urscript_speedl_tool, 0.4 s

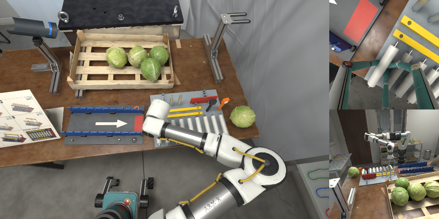R -5 847 245, 0 100 0, 99 0 12, 13, tips 0 -18 197, 5 8 194, -6 10 195. Base. Camera 868, 3 91 41, 100 -3 0

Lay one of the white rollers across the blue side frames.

speedl(in_tool([0.000, -0.002, -0.018, 0.00, 0.00, 0.00]), a=5)
rq_move(238)
set_thumb([0.000, 0.001, 0.001])
set_index([0.003, 0.000, 0.005])
set_middle([-0.001, 0.001, 0.003])
set_base([0.000, 0.000, 0.000])
